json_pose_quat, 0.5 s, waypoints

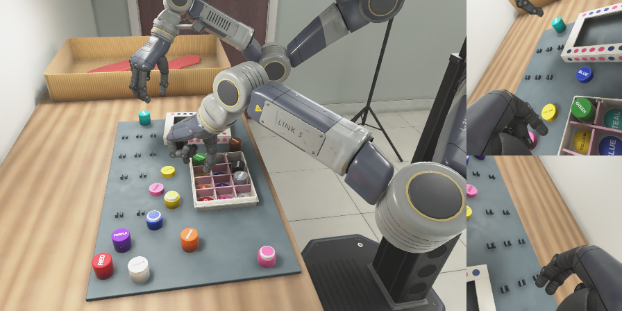R 641 -218 111, 0 0 -100, 77 64 0, 40, tips 15 19 124, 24 74 125, 6 74 125, -9 40 66, -21 39 59. L 555 52 76, 0 0 -100, -70 71 0, 24, tips 15 -20 124, 15 -74 125, 6 -44 74, -10 -40 66, -21 -39 60. Base. Camera 591 648 513, -15 -80 -57, -99 17 3
{"right": {"position": [0.641, -0.218, 0.111], "rotation": [0.000, -0.424, -0.906, -0.002], "gripper": 0.040, "thumb": [0.015, 0.019, 0.124], "index": [0.024, 0.074, 0.125], "middle": [0.006, 0.074, 0.125], "ring": [-0.009, 0.040, 0.066], "little": [-0.021, 0.039, 0.059]}, "left": {"position": [0.555, 0.052, 0.076], "rotation": [0.000, -0.379, 0.926, 0.000], "gripper": 0.024, "thumb": [0.015, -0.020, 0.124], "index": [0.015, -0.074, 0.125], "middle": [0.006, -0.044, 0.074], "ring": [-0.010, -0.040, 0.066], "little": [-0.021, -0.039, 0.060]}, "base": [0.000, 0.000, 0.000]}

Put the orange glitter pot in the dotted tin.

{"right": {"position": [0.642, -0.217, 0.111], "ring": [-0.010, 0.041, 0.066]}, "left": {"position": [0.585, 0.209, 0.070], "rotation": [0.000, -0.380, 0.925, 0.001], "index": [0.015, -0.073, 0.125], "ring": [-0.010, -0.040, 0.065]}}
